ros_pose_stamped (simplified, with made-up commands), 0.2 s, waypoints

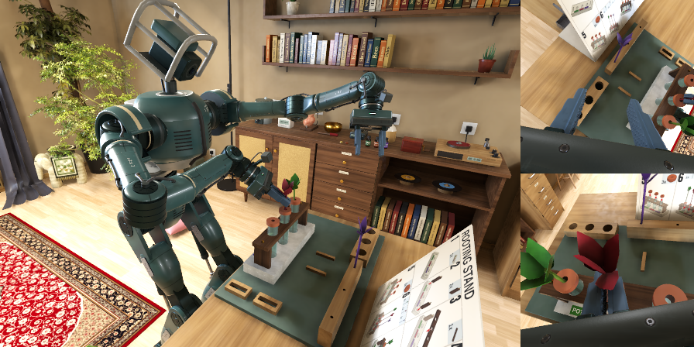R 474 -4 191, 75 30 -59, 38 -93 0, 4. L 660 149 340, 22 -50 -84, -91 -40 0, 54. Base. Camera 805 -710 616, -47 79 -40, 85 52 2
right_pose: {position: {x: 0.4744, y: -0.0045, z: 0.1908}, orientation: {x: -0.875, y: -0.171, z: -0.444, w: 0.087}}
right_gripper: {position: 0.0045}
left_pose: {position: {x: 0.6599, y: 0.1492, z: 0.3400}, orientation: {x: 0.803, y: -0.523, z: 0.239, w: 0.157}}
left_gripper: {position: 0.0543}
base: {forward: 0.0000, left: 0.0000, turn_left: 0.000}

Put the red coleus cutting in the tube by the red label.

right_pose: {position: {x: 0.4735, y: -0.0047, z: 0.1775}, orientation: {x: -0.873, y: -0.169, z: -0.450, w: 0.084}}
right_gripper: {position: 0.0064}
left_pose: {position: {x: 0.6592, y: 0.1492, z: 0.3394}, orientation: {x: 0.803, y: -0.523, z: 0.239, w: 0.157}}
base: {forward: 0.0002, left: 0.0000, turn_left: 0.000}
